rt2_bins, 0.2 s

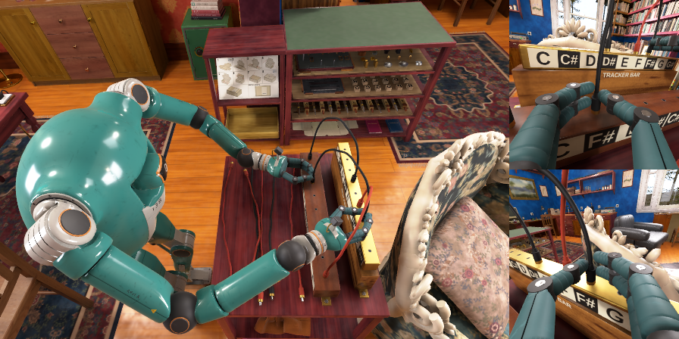R 740 -104 177, 86 50 -8, 50 -86 -1, 8, tips 0 -16 145, 12 7 145, -12 9 146. L 623 119 92, 94 -35 -2, -35 -94 6, 6, tips 0 14 145, 12 -7 145, -12 -11 146. Base. Camera 500 -535 888, -6 65 -76, 100 2 -6

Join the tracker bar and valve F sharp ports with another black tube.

0 112 118 129 122 132 131 210 128 126 128 128 131 128 128 131 128 117 132 130 133 129 119 210 128 131 128 128 125 128 128 126 128 128 128 128
